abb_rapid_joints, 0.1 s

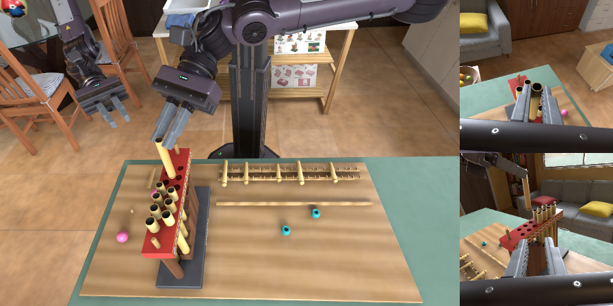R joints 73 61 -122 99 29 21 -110, 528 -116 289, 50 85 -17, 86 -50 -1, 23. L joints 67 46 -83 113 -24 -57 -75, 609 82 365, 85 -13 -50, -13 -99 4, 14. Torso joints 909. Base. Camera 831 310 662, -59 -28 -76, -37 93 -5
T_ROB_R: MoveAbsJ [72.9,60.7,-122.1,99.3,28.7,21.0,-110.3], vmax, fine, tool0;
T_ROB_R: g_MoveTo 22.5;
T_ROB_L: MoveAbsJ [66.6,46.2,-82.6,112.9,-24.2,-57.5,-74.8], vmax, fine, tool0;
T_ROB_L: g_MoveTo 13.9;
Set_torso [908.8];
Set_base [0.0,0.0,0.0];

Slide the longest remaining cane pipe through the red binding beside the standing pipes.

T_ROB_L: MoveAbsJ [67.4,45.9,-85.0,112.4,-21.5,-57.2,-78.2], vmax, fine, tool0;
T_ROB_L: g_MoveTo 0.5;
Set_base [-0.1,-0.1,0.0];
